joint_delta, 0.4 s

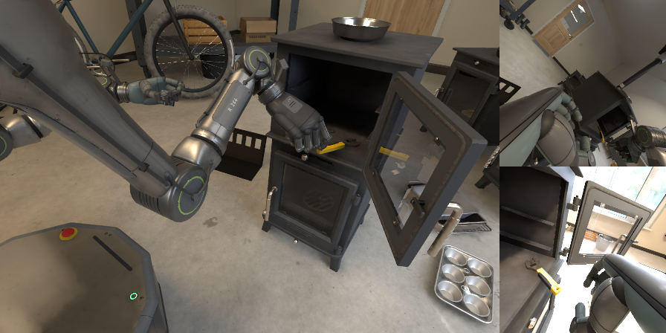R joints 24 0 97 -46 -107 89, 641 -355 546, 29 -12 -95, -11 -99 9, 19, tips 21 30 128, 20 82 129, 8 51 88, -12 48 79, -26 47 70. L joints 5 4 96 86 -52 14, 580 72 602, 0 -100 0, -100 0 1, 19, tips 20 -30 128, 20 -82 130, 7 -51 88, -12 -48 78, -26 -47 71. Torso joints 461. Camera 55 -580 921, 66 46 -59, 59 -81 3

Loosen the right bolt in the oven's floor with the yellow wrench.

R551535377577480654499t500500500m500500500l500500500 L500500500501500500501t500500500i500500500m500500500r500500499l500500499
